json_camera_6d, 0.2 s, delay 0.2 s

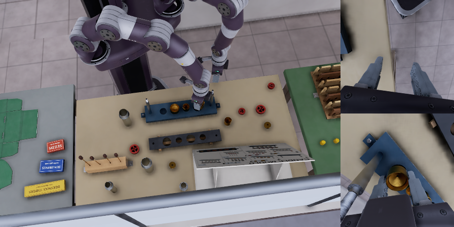R 135 -50 1428, 4 40 92, -40 85 -35, 44. L 224 -191 1507, 5 40 92, 14 -91 39, 58. Base. Camera 2162, -5 -40 -91
{"right": {"position": [0.135, -0.050, 1.428], "rotation": [0.917, 0.348, -0.196, -0.397, 0.849, -0.350], "gripper": 0.044}, "left": {"position": [0.224, -0.191, 1.507], "rotation": [-0.989, -0.108, 0.102, 0.140, -0.910, 0.389], "gripper": 0.058}, "base": [0.000, 0.000, 0.000]}

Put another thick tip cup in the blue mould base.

{"right": {"position": [0.129, -0.045, 1.448], "rotation": [0.917, 0.348, -0.196, -0.397, 0.849, -0.350], "gripper": 0.034}, "left": {"position": [0.224, -0.191, 1.507], "rotation": [-0.989, -0.108, 0.103, 0.140, -0.910, 0.389], "gripper": 0.058}, "base": [0.000, 0.000, 0.000]}
